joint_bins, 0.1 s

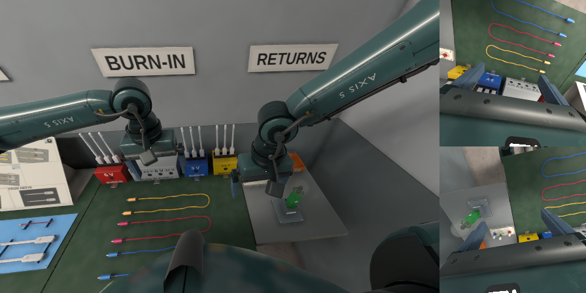R joints 142 25 -144 132 -63 45 -107, 321 -146 234, 0 0 -100, 0 100 0, 110. L joints 91 35 -85 111 -87 95 -103, 403 102 259, 0 0 -100, 0 100 0, 110. Torso joints 459. Base. Camera 111 -13 594, 73 -12 -67, -16 -99 0

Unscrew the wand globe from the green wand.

124 137 130 128 120 134 161 176 125 126 129 125 130 124 133 162 129 128 128 128
